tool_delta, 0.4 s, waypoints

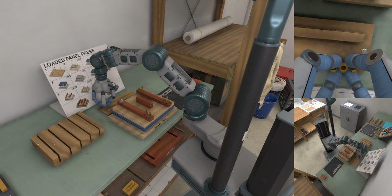R -224 641 934, 0 100 0, -98 0 -21, 15, tips 0 -16 157, 18 0 157, 0 17 157, -16 0 157. Base. Camera 666, 1 54 84, 100 -2 0

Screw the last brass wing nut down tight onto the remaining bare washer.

R500500501500500500485t500505498i492500496m500492496r507500496 B500500500
